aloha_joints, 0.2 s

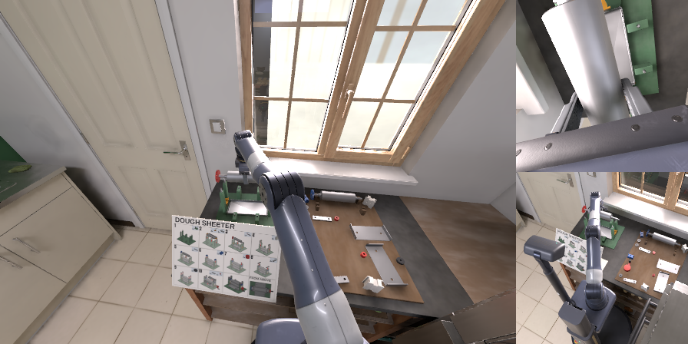R joints -26 64 25 -3 84 113, 678 288 252, 13 0 -99, -99 -5 -13, 56. Torso joints 559. Base. Camera 28 164 798, 78 8 -61, 10 -99 0
[-0.453, 1.124, 0.431, -0.054, 1.461, 1.980, 0.51, 0.559, 0.000, 0.000, 0.000]

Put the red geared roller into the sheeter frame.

[-0.466, 1.136, 0.497, -0.054, 1.383, 1.996, 0.41, 0.560, 0.000, 0.000, 0.000]
